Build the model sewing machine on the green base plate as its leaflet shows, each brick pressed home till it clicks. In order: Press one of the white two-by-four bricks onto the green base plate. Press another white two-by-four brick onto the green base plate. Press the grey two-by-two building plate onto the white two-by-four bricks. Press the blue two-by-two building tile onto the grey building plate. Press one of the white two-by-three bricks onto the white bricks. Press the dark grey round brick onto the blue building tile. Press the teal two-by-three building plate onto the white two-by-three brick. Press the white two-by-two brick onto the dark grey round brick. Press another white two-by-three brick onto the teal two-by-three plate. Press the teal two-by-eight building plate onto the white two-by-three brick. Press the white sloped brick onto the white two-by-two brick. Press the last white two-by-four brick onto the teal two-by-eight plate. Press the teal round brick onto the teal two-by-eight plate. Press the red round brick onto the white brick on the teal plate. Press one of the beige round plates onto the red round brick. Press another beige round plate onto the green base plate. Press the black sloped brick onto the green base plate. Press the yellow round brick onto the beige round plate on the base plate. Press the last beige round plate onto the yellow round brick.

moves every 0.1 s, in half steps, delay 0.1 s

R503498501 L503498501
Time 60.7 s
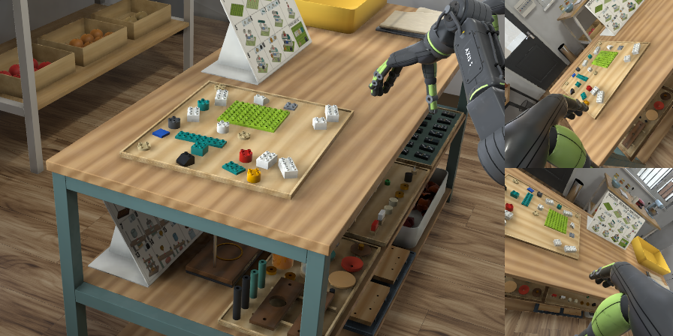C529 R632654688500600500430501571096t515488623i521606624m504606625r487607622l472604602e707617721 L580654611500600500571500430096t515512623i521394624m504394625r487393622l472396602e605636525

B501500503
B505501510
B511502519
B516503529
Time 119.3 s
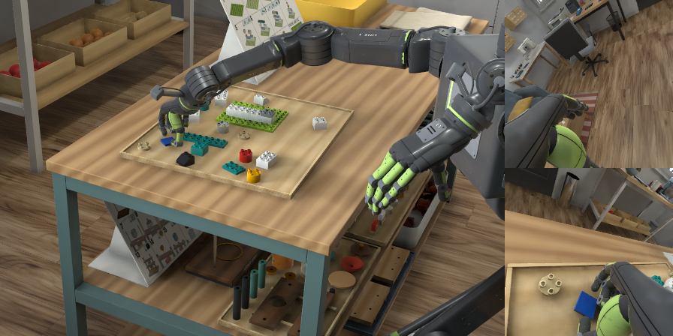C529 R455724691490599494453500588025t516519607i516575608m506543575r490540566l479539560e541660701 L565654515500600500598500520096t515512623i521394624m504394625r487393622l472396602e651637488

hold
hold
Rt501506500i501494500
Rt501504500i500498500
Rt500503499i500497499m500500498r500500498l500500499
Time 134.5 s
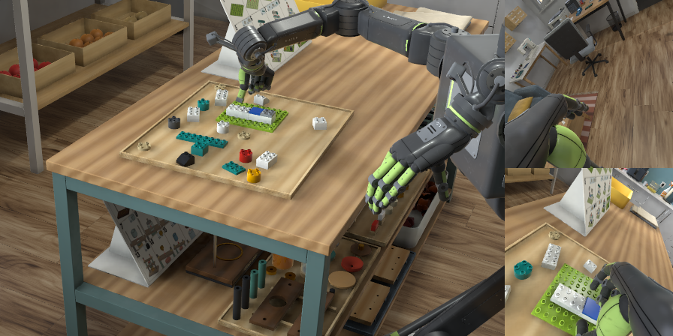C529 R502707725487599505537500593043t518510619i517590622m505546597r490540566l479539560e565653734 L565654515500600500598500520096t515512623i521394624m504394625r487393622l472396602e651636488

Rt498479505i505513503m501554529
Rt498489500i505504500m502540508
Rt499496499i503502499m501518499
hold
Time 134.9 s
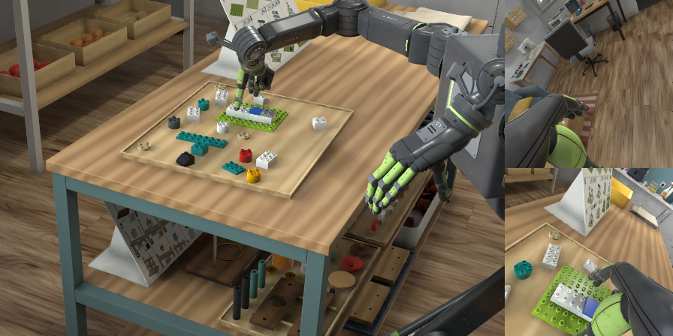C529 R502707725487599505537500593096t516489623i523603625m506601626r490540566l479539560e565653734 L565654515500600500598500520096t515512623i521394624m504394625r487393622l472396602e651636488

R498498501500498500500t499506501i501496500m500494500
R492498501499490498500t500516501i500490500m500488500
R484500502499480498500m500488500
R479500502499474496500t500512500m500488500
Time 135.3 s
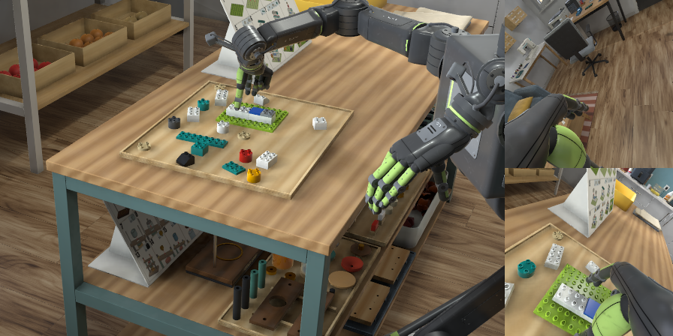C529 R500707725488599504532500595081t515499625i523593627m506596625r490540566l479539560e565653734 L565654515500600500598500520096t515512623i521394624m504394625r487393622l472396602e651636488

R477500502500468496500t500512500i500494499m500488500
R477500502500466496500t500513500i500490500m500488500
R479500502500466496500t500511500i500489500m500488500
R479498502500466496500t500503500i500489500m500495500
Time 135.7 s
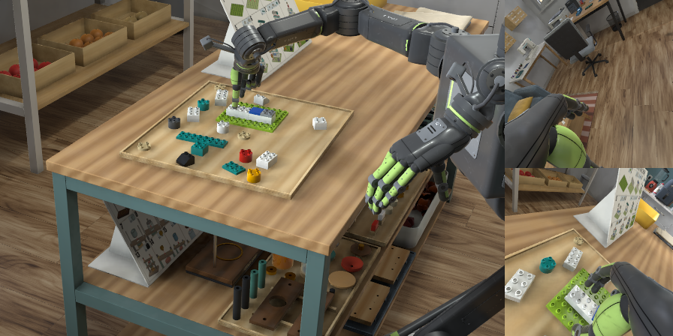C529 R495708725491600501509500600054t515514625i523584626m506582625r490540566l479539560e565652734 L565654515500600500598500520096t515512623i521394624m504394625r487393622l472396602e651636488

R481498501499466496500t500502500i500496500m500495500
R482498503500466496500t500498500m500499500e509492507
R482498503500464496500t500506499i500497499m500496499l500501499e509492505
R481500501501466497500t500502500i500497500m500499500l500501500
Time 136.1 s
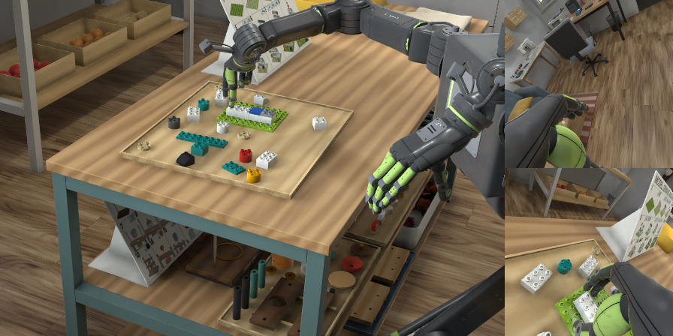C529 R490708726495600499479500598045t515517624i523577626m506576625r490540566l479539560e567651735 L565654515500600500598500520096t515512623i521394624m504394625r487393622l472396602e650636488

R483502500501466497500t500508499i500495499m500496499r500500499l500500499
R483498500502466495500t500499500i501500500m500501500r500500501l500500501
R484498502502466495500m500501500
R484498502503466497500i500501501r500500501
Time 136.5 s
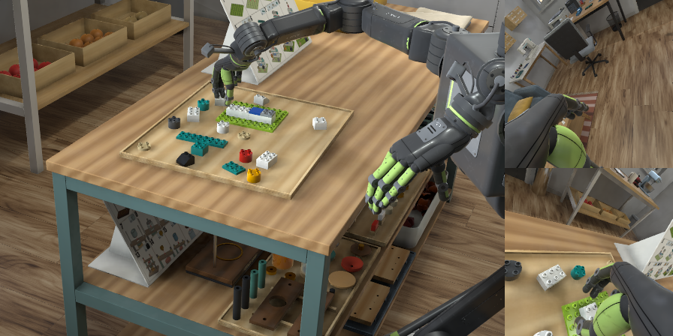C529 R486708726499600499454500589040t515520624i524575625m506575625r490540566l478539560e568651736 L565654516500600500598500520096t515512623i521394624m504394625r487393622l472396602e650637488

R484500502503466497500
R483500500501466497500
R485500500501466497500
R486498501504466499500
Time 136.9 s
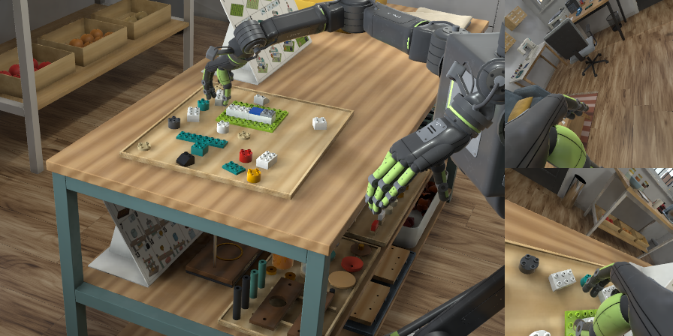C529 R483709726502600501432500573041t515519624i523575626m506575625r490540566l478539560e569651737 L565654516500600500598500520096t515512623i521394624m504394625r487393622l472396602e650637488

R483498500504466499500
R483500500503466497500
R483500500503466497500
R483500500504466499500
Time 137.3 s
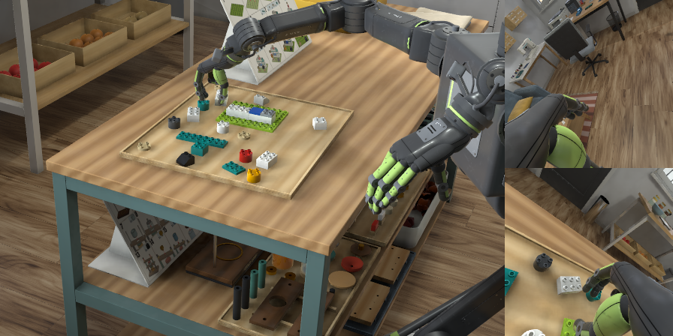C529 R479709727503600504415501553041t515519624i523575626m506575625r490540566l478539560e570652738 L565654516500600500598500520096t515512623i521394624m504394625r487393622l472396602e650637488

R483500500506466500500
R483500500506466498500
R483500500504466499500
R481500501504466500500
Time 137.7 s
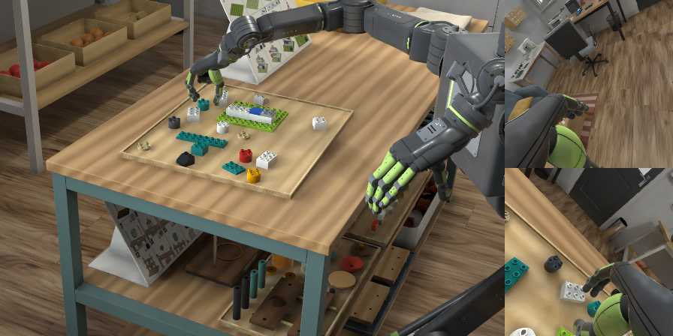C529 R475709727503600509405500532041t515519624i523575626m506575625r490540566l478539560e570652737 L565654516500600500598500520096t515512623i521394624m504394625r487393622l472396602e650637488

R479502502504466500500
R478504500504468500500
R481504501504470500500
R486508501504476499500
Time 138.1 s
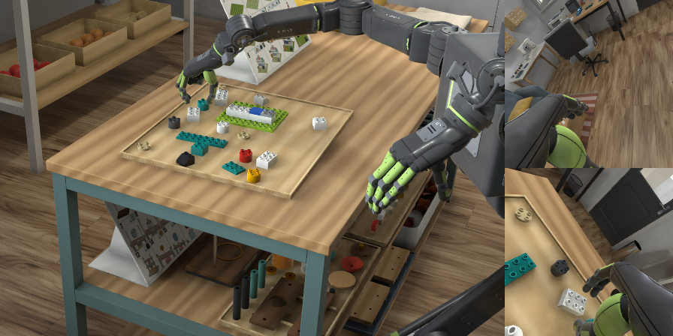C529 R470710727501599513400500507041t515519624i523575626m506575625r490540566l478539560e568653736 L565654516500600500598500520096t515512623i521394624m504394625r487393622l472396602e650637488

R489514500502484499500
R494510500
hold
hold
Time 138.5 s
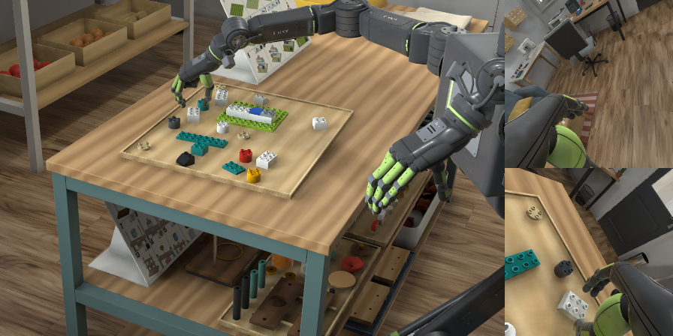C529 R468713728500599514400500497041t515519624i523575626m506575625r490540566l478539560e566654735 L565654516500600500598500520096t515512623i521394624m504394625r487393622l472396602e650637488

hold
hold
hold
R504498499
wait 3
R499504498
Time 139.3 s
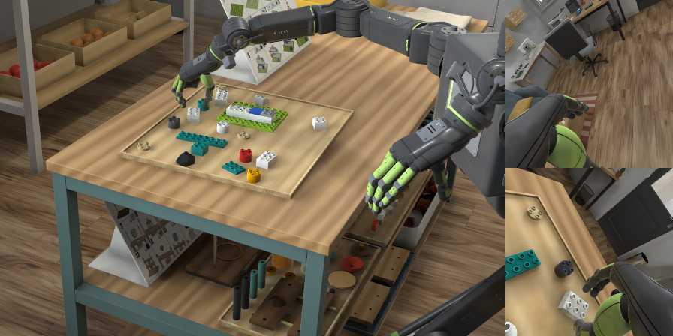C529 R468713727500599514400500497041t515519624i523575626m506575625r490540566l478539560e566654735 L565654516500600500598500520096t515512623i521394624m504394625r487393622l472396602e650637488

R497512497
R499520496
R502524499
R502524499
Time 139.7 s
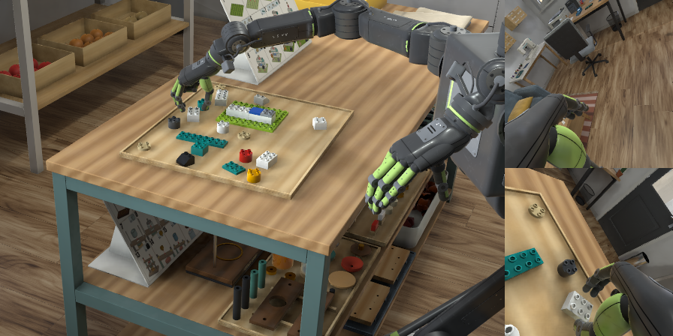C529 R468717727500599514400500497041t515519624i523575626m506575625r490540566l478539560e565655734 L565654516500600500598500520096t515512623i521394624m504394625r487393622l472396602e650637488

R500518500
R500508500e495496498
R502500499
hold
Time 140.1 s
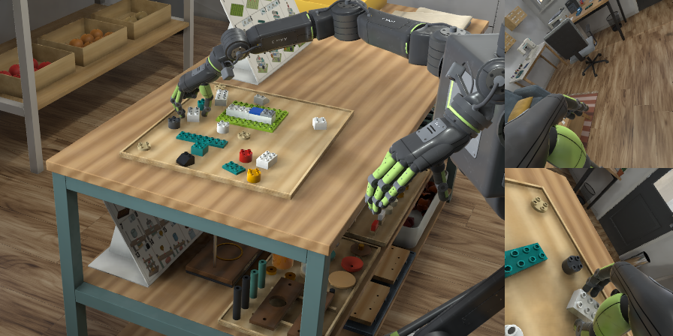C529 R467720727500599514400500497041t515519624i523575626m506575625r490540566l478539560e565655734 L565654516500600500598500520096t515512623i521394624m504394625r487393622l472396602e650637488

hold
Rt500505500i500493499m500496500
hold
Rm500496500
Rt500504500i500496500m500496500
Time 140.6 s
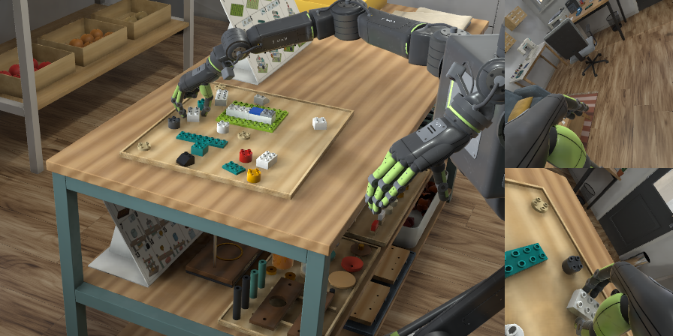C529 R468720727500599514400500497033t515523624i523569625m506572625r490540566l478539560e565655734 L565654516500600500598500520096t515512623i521394624m504394625r487393622l472396602e651636488

Ri500496500m500496500
Rt500499500i500501500m500496500
Rm500496500
Rt500506499i500497500m500499500r500500499l501500499
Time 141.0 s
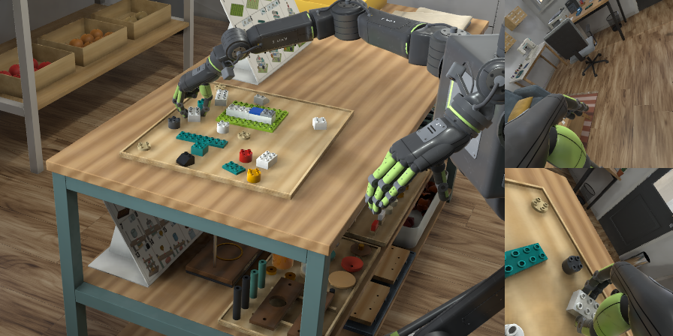C529 R468720727500599514400500497030t515523624i524568625m506568625r490540566l478539560e565655734 L565654516500600500598500520096t515512623i521394624m504394625r487393622l472396602e651636488

Rt502520496i499490498m500494498r500500497l501500498
Rt503530491i498485496m500489496l501500497
Rt503531489i498484495m499487494r500500497
Rt503531489i498483495m499485494r500500497l501500497
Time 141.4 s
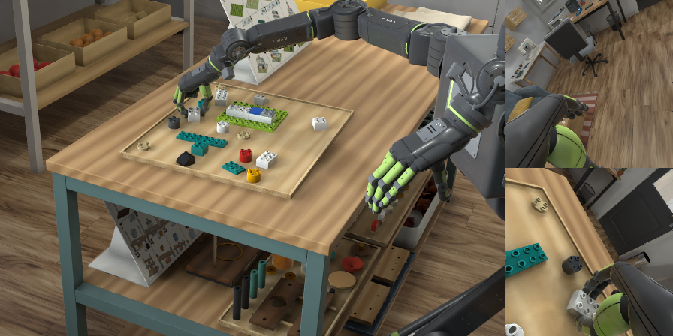C529 R468720727500599514400500497026t515526624i524567625m506567625r490540564l479539557e565655734 L565654516500600500598500520096t515512623i521394624m504394625r487393622l472396602e651636488

R500494500t503530489r500500497
R503480501500504500500r500500497l500500498
R507468502500512500500r500500497l500500498
R511468502500522500500
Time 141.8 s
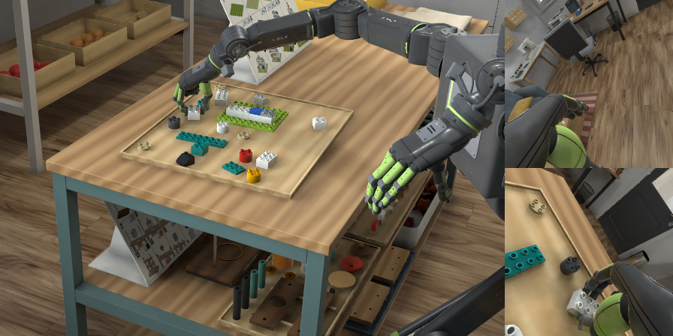C529 R468716727500599514400500502026t515526624i524567626m506567625r490540560l479539555e566654734 L565654516500600500598500520096t515512623i521394624m504394625r487393622l472396602e651636488

R515478500500530500500i498483494r500501497l500501498
R518484502500534500500
R519488503500534500500
R517488504502534499500r500501499l500501498
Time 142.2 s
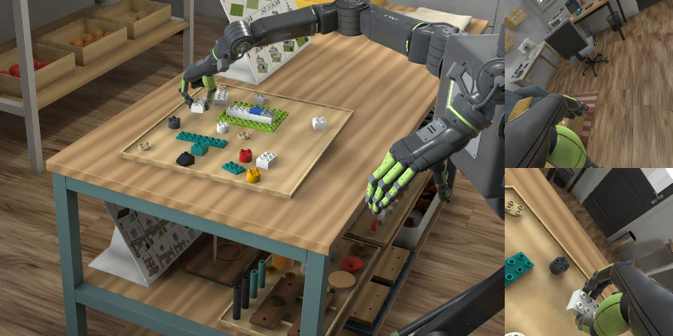C529 R472713728503599513403500523026t515526624i524566625m506567625r490541558l479540553e567653735 L565654515500600500598500520096t515512623i521394624m504394625r487393622l472396602e651636488

R516490502502536499500
R516492502500536500500
R516494502500534500500r499501499
R516494502500534500500
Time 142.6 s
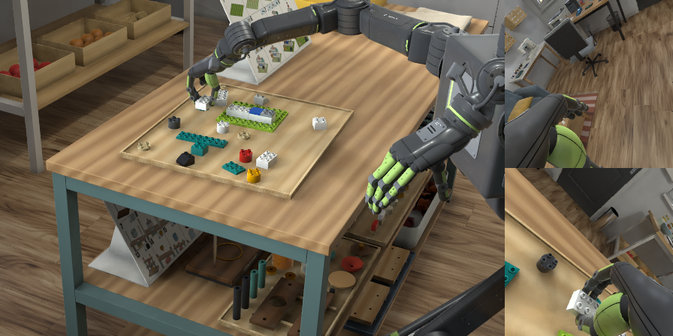C529 R476711729507599512414500551026t515526624i524566625m506567625r490542557l478541551e566652734 L565654515500600500598500520096t515512623i521394624m504394625r487393622l472396602e651636488

R516494502500534500500
R516494502500534500500
R516494502502534499500
R516494502502534499500
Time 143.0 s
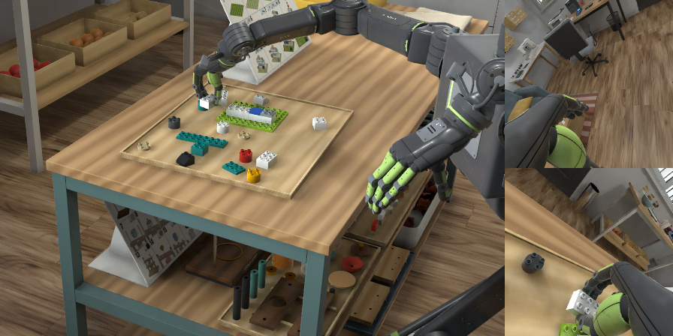C529 R479710729510599510431500572026t515526624i524566625m506567625r490542556l478541551e563652733 L565654515500600500598500520096t515512623i521394624m504394625r487393622l472396602e651636488

R514496503500534500500
R514496503499536498500
R516496502499534498500
R516496502500534500500
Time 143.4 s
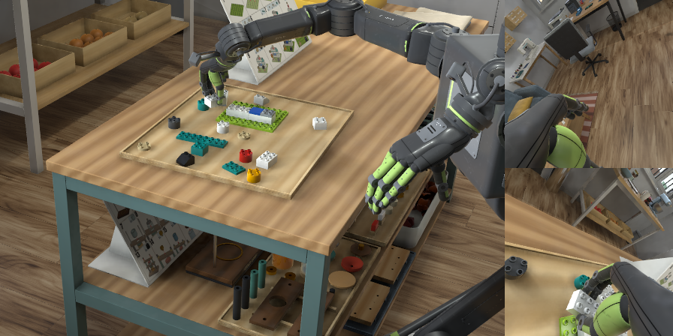C529 R482710729512599507449500586026t515526624i524566625m506567625r490542556l478541551e561652730 L565654515500600500598500520096t515512623i521394624m504394625r487393622l472396602e651636488

R517496504500536500500e488492485
R517496504500536500500
R517494504500534500500
R519496503500534500500
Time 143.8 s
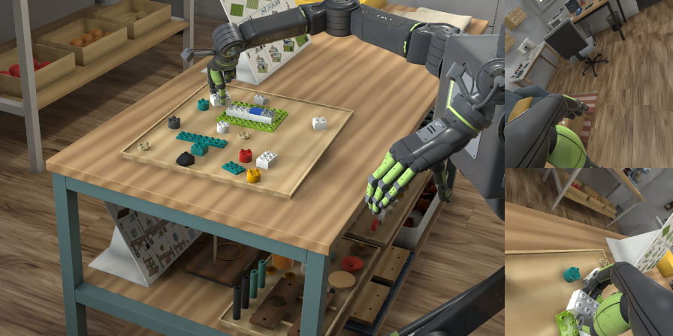C529 R485709730513599503475500597026t515526624i524566625m506567625r490542556l478541551e558651728 L565654515500600500598500520096t515512623i521394624m504394625r487393622l472396602e651636488

R519496503500534500500
R519496503499534498500
R519496503499534498500
R519496503502534499500
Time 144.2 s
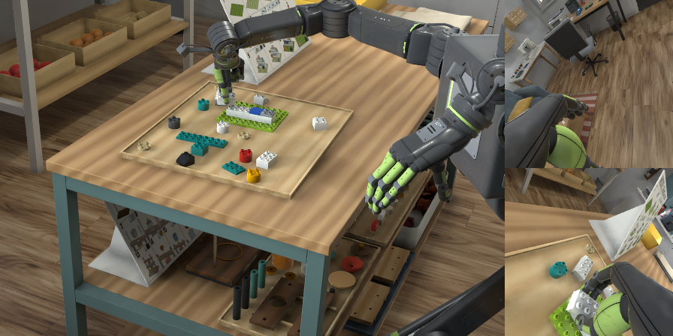C529 R490709731514599499504501600026t515526624i524566625m506567625r490542556l478541551e556651725 L565654515500600500598500520096t515512623i521394624m504394625r487393622l472396602e651636488

R521498505500534500500
R523498504500534500500
R524500506500532500500
R519506503500524500500
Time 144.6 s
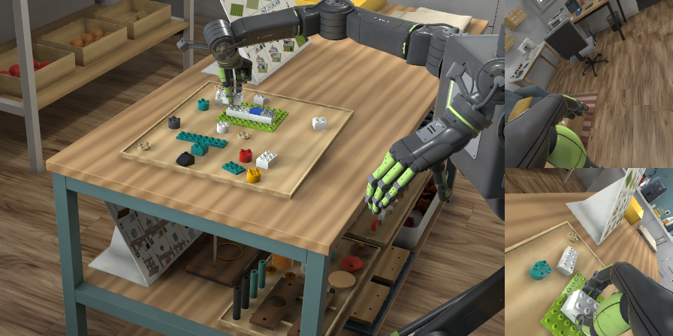C529 R494709731514599496527500596026t515526624i524566625m506567625r490542556l478541551e555652724 L565654515500600500598500520096t515512623i521394624m504394625r487393622l472396602e651636488

R514510503500516500500
R507506502
hold
hold
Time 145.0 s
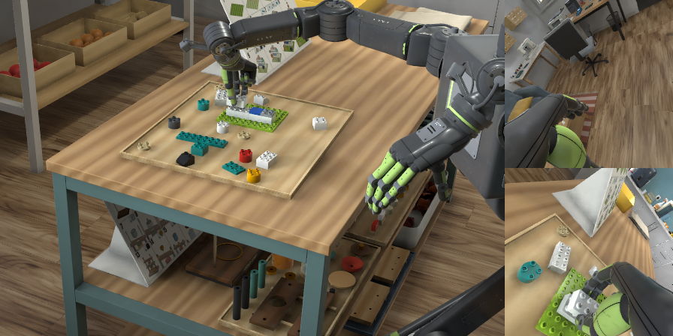C529 R496711732513599495536500593026t515526624i524566625m506567625r490542556l478541551e555653724 L565654515500600500598500520096t515512623i521394624m504394625r487393622l472396602e651636488

R502500499500504500500
R502502499500508500500
R502504499500506500500
R502504499
